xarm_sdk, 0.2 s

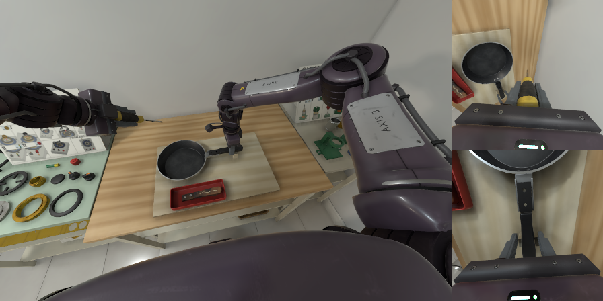R 546 -115 74, 0 0 -100, 100 4 0, 42. L 551 214 307, 58 -41 -71, 77 0 63, 29. Base. Camera 129 -13 633, 58 -12 -80, -19 -98 0
right.set_servo_cartesian([545.5, -114.9, 74.4, -179.9, 0.0, 92.3])
right.set_gripper_position(322)
left.set_servo_cartesian([550.8, 213.5, 306.8, 138.1, 18.3, 74.0])
left.set_gripper_position(221)
base.move(0.0, 0.0, 0.0)

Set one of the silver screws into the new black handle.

right.set_servo_cartesian([533.9, -101.4, 92.7, -179.9, 0.0, 92.3])
right.set_gripper_position(183)
left.set_servo_cartesian([550.4, 213.6, 307.3, 138.1, 18.3, 74.0])
left.set_gripper_position(0)
base.move(0.0, 0.1, 0.0)
